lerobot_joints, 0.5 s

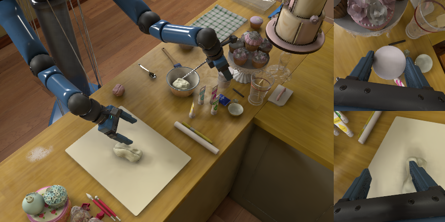R joints -9 54 53 34 -78 140, 781 25 1003, 35 61 -71, 80 -59 -11, 81. L joints 16 62 51 -24 -97 -127, 727 500 1040, 12 46 -88, 97 -25 0, 64. Torso joints 616. Camera 1437 -197 1995, -53 31 -79, 49 87 1
{"right_j1.pos": -9.5, "right_j2.pos": 54.4, "right_j3.pos": 53.3, "right_j4.pos": 34.0, "right_j5.pos": -77.6, "right_j6.pos": 140.0, "right_grip.pos": 86, "left_j1.pos": 16.3, "left_j2.pos": 62.3, "left_j3.pos": 51.0, "left_j4.pos": -24.3, "left_j5.pos": -96.9, "left_j6.pos": -127.3, "left_grip.pos": 68, "t1.pos": 616.5}

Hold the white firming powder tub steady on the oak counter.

{"right_j1.pos": -5.8, "right_j2.pos": 45.4, "right_j3.pos": 60.7, "right_j4.pos": 65.5, "right_j5.pos": -77.3, "right_j6.pos": 113.6, "right_grip.pos": 86, "left_j1.pos": 11.4, "left_j2.pos": 64.6, "left_j3.pos": 63.2, "left_j4.pos": -24.1, "left_j5.pos": -108.4, "left_j6.pos": -137.2, "left_grip.pos": 57, "t1.pos": 616.5}
